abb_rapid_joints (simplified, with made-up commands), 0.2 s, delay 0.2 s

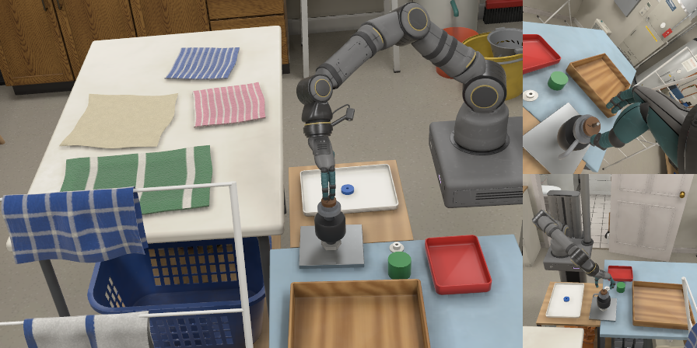R joints 11 43 58 79 -4 55 -59, 461 310 189, 0 0 -100, -5 100 0, 53, tips 13 7 105, 18 72 106, 3 72 105. Torso joints 575. Base. Camera 467 1647 1221, 8 -80 -59, -99 -3 -10
MoveAbsJ [11.4,43.0,58.1,78.7,-4.4,54.7,-59.0], v10, fine, tool0;
g_MoveTo 52.7;
Set_thumb [12.6,6.8,104.7];
Set_index [17.9,72.1,105.6];
Set_middle [3.2,72.2,105.3];
Set_torso [575.2];
Set_base [0.0,0.0,0.0];

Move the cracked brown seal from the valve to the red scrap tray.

MoveAbsJ [11.2,43.1,57.9,78.3,-4.5,54.5,-58.8], v10, fine, tool0;
g_MoveTo 52.9;
Set_thumb [12.3,6.9,104.5];
Set_index [17.8,72.3,105.6];
Set_middle [3.2,72.4,105.3];
Set_base [0.1,0.0,0.0];
